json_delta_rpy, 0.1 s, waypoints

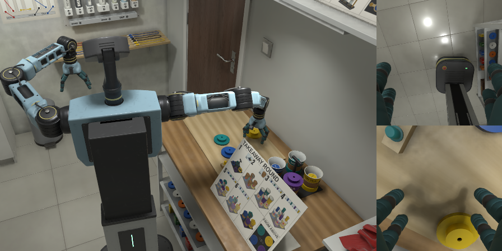R 261 -701 66, 0 0 -100, 72 70 0, 83, tips 18 -50 131, 19 50 131, -19 50 131, -19 -50 131. L 523 181 330, 0 0 -100, 0 -100 0, 112, tips 19 66 131, 19 -66 131, -19 -66 131, -19 66 131. Base. Camera -1014 -20 1207, 77 -19 -61, -23 -97 2

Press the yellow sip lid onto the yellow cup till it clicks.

{"right": {"position": {"x": -0.6, "y": -0.5, "z": 0.7}, "rotation": {"roll": -0.1, "pitch": 0.0, "yaw": 0.3}, "thumb": {"thumb_x": 0.0, "thumb_y": -0.9, "thumb_z": -0.2}, "index": {"index_x": 0.0, "index_y": 0.2, "index_z": 0.0}, "middle": {"middle_x": 0.0, "middle_y": 1.0, "middle_z": -0.4}, "ring": {"ring_x": 0.0, "ring_y": -0.9, "ring_z": -0.2}}, "left": {"position": {"x": 0.1, "y": -0.9, "z": -0.1}, "rotation": {"roll": -0.1, "pitch": 0.0, "yaw": 0.0}}, "base": {"forward": 1.4, "left": -0.2, "turn_left": 0.0}}
